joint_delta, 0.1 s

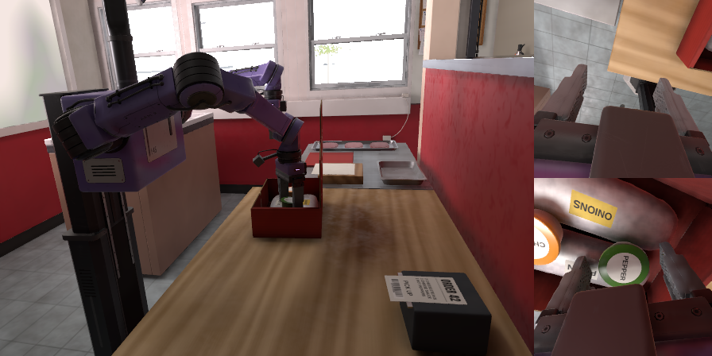R joints 113 5 55 86 -41 -73 56, 488 19 890, 0 0 -100, 51 -86 0, 84. L joints 157 78 35 122 -36 -115 77, 403 345 1033, 0 0 -100, 2 -100 0, 82. Torso joints 732. Base. Camera 603 -975 1264, -17 94 -29, 99 16 -6

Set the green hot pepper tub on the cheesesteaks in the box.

R536514514514534468512510 L443397580445559529504512 B500500500
